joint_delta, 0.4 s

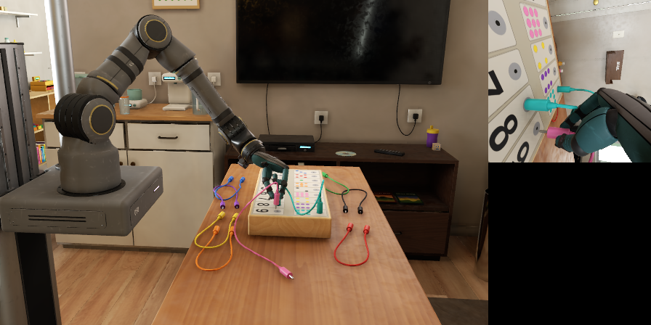R joints -63 43 -31 112 -68 41 92, 483 102 98, 8 -64 -76, 99 -5 15, 2, tips 10 28 105, 14 47 106, 5 38 52. Torso joints 577. Base. Camera 503 -956 465, -9 96 -26, 100 10 0

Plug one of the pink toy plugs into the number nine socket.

R500508495498488491512498t504516495i503484494m500500500
